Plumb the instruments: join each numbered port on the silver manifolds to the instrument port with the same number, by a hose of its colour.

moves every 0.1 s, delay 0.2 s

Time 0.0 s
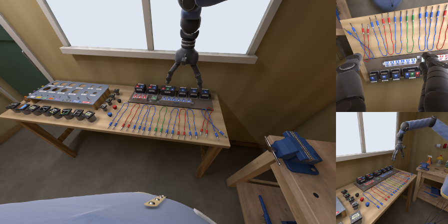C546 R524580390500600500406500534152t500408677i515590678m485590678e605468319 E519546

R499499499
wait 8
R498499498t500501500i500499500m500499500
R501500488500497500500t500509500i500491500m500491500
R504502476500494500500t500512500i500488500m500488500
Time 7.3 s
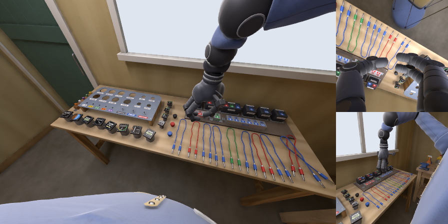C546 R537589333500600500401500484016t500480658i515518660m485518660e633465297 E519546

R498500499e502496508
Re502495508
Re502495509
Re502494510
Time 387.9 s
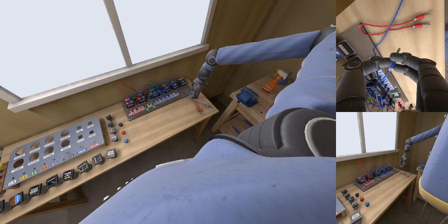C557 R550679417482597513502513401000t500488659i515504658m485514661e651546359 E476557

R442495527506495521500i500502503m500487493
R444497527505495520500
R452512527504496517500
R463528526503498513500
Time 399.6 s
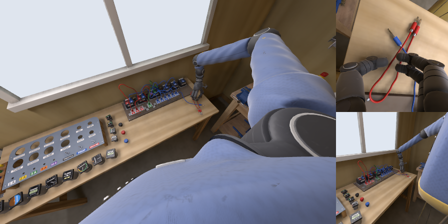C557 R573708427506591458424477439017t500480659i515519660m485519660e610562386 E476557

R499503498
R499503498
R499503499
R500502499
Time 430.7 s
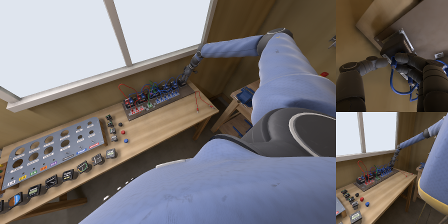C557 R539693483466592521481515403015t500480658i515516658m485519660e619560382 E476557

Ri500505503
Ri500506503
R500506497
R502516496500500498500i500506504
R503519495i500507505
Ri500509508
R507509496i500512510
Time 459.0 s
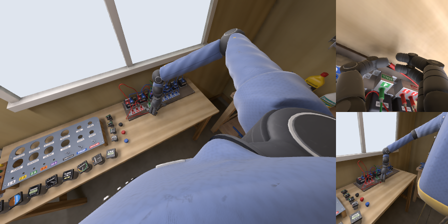C557 R476706391486599497445489417015t500481658i515518659m485518660e580566396 E476557

hold
hold
hold
R501492495500497500500
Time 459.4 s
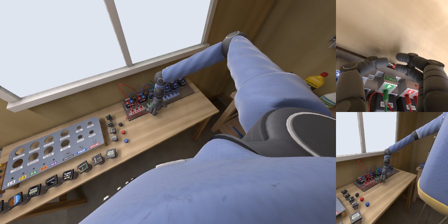C557 R476708392484599499443490419015t500481658i515518660m485518660e583568395 E476557

R500487492500492500500
R495485490503484497500
R490486489506478494500
R485489490509474493500e459484509
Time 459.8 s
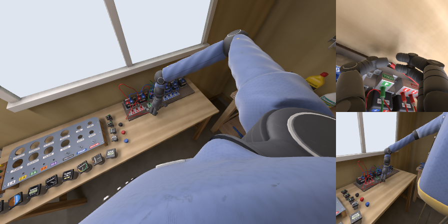C557 R476705390484599498449490414015t500480658i515518660m485518660e584567395 E476557

R483493492510473493500e456485508
R481496495511473494500e458489506
R481498498511473495500e462492504
R480500502511472496500e467493503
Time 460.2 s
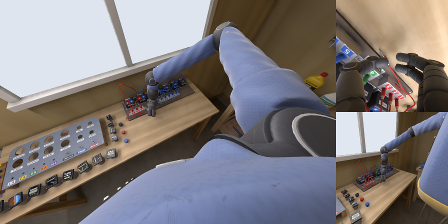C557 R470701387493599507484506401015t500480658i515518660m485518660e570560399 E476557

R479501504511472498500e472494501
R479504505511474499500e478499500
R480506505510477500500e485502500
R487510503506485500500
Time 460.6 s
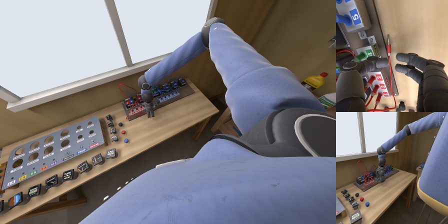C557 R462702389492598519525521405015t500480658i515518660m485518660e555557400 E476557

R494510503
hold
R500501499
R500499498
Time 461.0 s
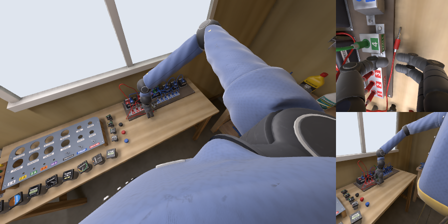C557 R457707391489596525542527413015t500480658i515518660m485518660e550558400 E476557

hold
hold
R499501499
R499504499501500501500
R499505499
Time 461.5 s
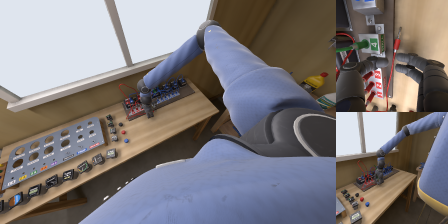C557 R457707391488596525541527413015t500480658i515518660m485518660e550559400 E476557

R500505499
R499504499
R499503498
R499502498
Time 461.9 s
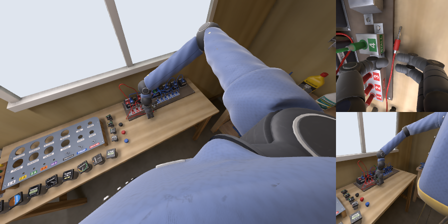C557 R457709391488596525541528413015t500480658i515518660m485518660e550561399 E476557

R499502499
R500502499
R500502499
R500502499
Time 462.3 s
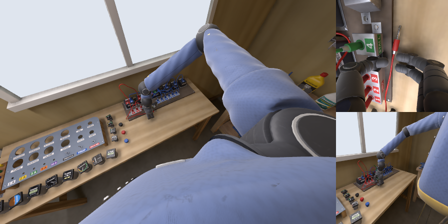C557 R457711391487596525541528413015t500480658i515518660m485518660e550562399 E476557

R499502499
hold
R500498498t500499501
hold
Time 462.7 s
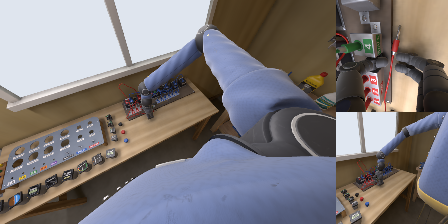C557 R457712391487596525541528413015t500481658i515518660m485518660e550563399 E476557

hold
R499499499
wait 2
Rt500505500i500496500m500495500
hold
Rt500505500i500496500m500495500
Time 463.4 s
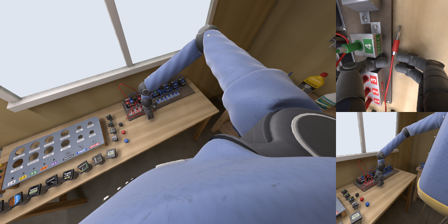C557 R457712391487596525541528413016t500480658i515518660m485518660e550563399 E476557

Rt500503500i500496500m500495500
Rt500503500i500501500m500495500
Rt500503500i500501500m500495500
Rt500504501m500496500
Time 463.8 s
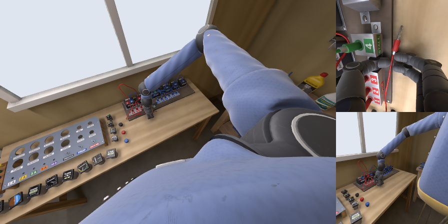C557 R457712391487596525541528413005t500485658i515514660m485512660e550563399 E476557

Rm500495500
R500500498t500504500m500499499
R500500498t500504500
R500500498t500504500
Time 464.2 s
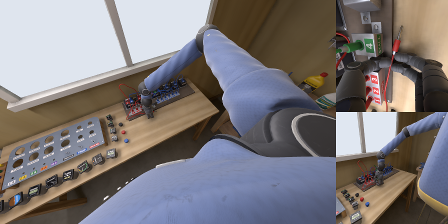C557 R457711391487596525541528413002t500487659i515515660m485509661e550563399 E476557

Rt500504500
Rt500504500
R500500498t500504500
Rt500504500
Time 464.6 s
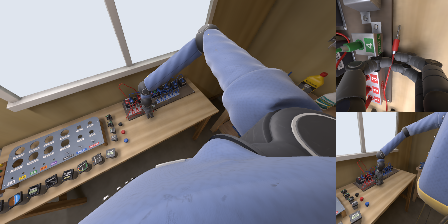C557 R457711391487596525541528413001t500490659i515516660m485510661e550563399 E476557

R501500498t500500499
Rt500502498i500497499m500496498
R500500498t500504497i500496498m500495497
Rt500505497i500496498m500495497
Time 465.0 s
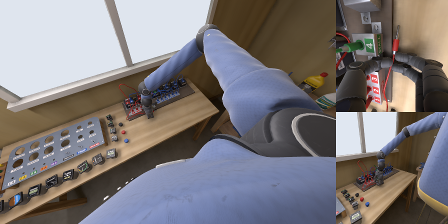C557 R457711391487596525541528413000t500490659i515516660m485510661e550563399 E476557

hold
Rt500502498i500498499m500496498
Rt500501499i500499500m500497499
hold
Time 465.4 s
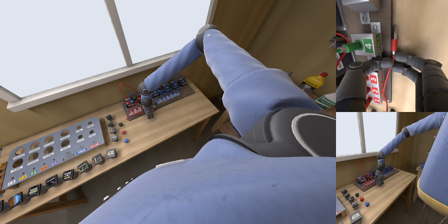C557 R457711391487596525541528413000t500491658i515514660m485509660e550563399 E476557

R500498499
hold
R500496497
R501491495500501500500
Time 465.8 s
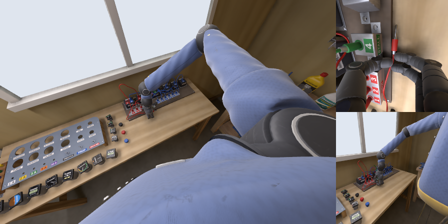C557 R457711391487596525541528413000t500490658i515514660m485509660e550563399 E476557

R503488489499504499500
R505486482498508498500
R503489477495515497500i500499499
R500493474491521497500
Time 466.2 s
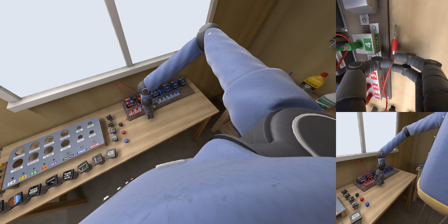C557 R458708388489596525538527411000t500490658i515514660m485509660e550561399 E476557

R497499473489523497500t500503499e485509498
R497504473490521497500i500498499m500497498
R497508474492519498500t500503498m500496498
R497510475492517499500t500504498
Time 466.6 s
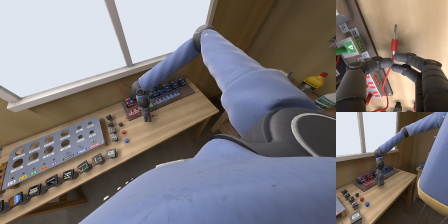C557 R459706377498599514511515402000t500491658i515514660m485509660e546563399 E476557

R498510482494512500500i500497499m500495498
R499510491497506500500
R499506497i500498499
Rt500502499i500499500m500497498
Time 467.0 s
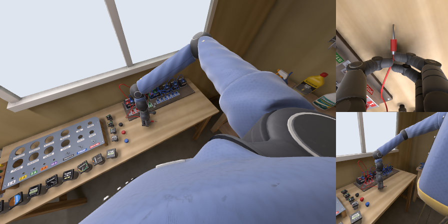C557 R458710369501600506491506401000t500491658i515513659m485509661e544570398 E476557

Ri500501500
Ri500500499
hold
Ri500499500
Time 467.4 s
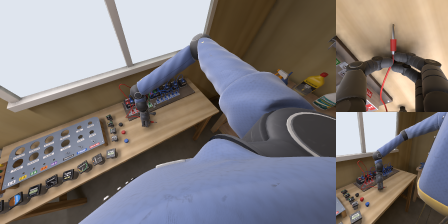C557 R458712368501600505490505401000t500491659i515513660m485509661e544571398 E476557

hold
hold
hold
hold
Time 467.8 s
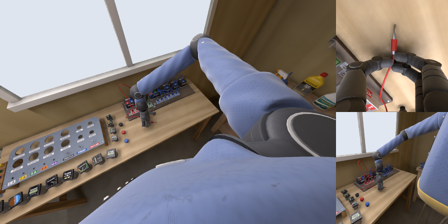C557 R458712368501600505490505401000t500491659i515514660m485509661e544571398 E476557

hold
Rt500502499
Rt500499499i500500499m500500499
Rt500493500i500503500m500505499
Rt500490500i500505500m500509500
Rt500491500m500509500
